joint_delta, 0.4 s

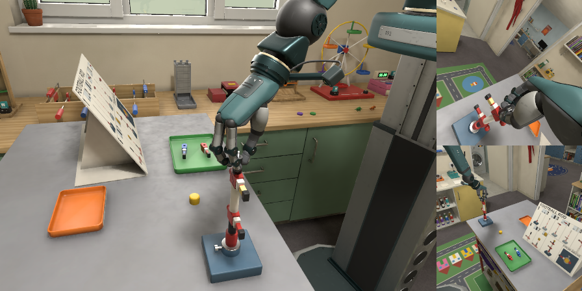R joints -9 46 113 -16 0, 595 98 1034, 0 0 -100, 99 15 0, 6, tips 15 35 124, 24 56 125, 6 58 125. Torso joints 866. Base. Camera 809 459 1282, -39 -79 -47, -91 42 4

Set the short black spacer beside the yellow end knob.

R502422523555503494t501511497i498495498m500496498
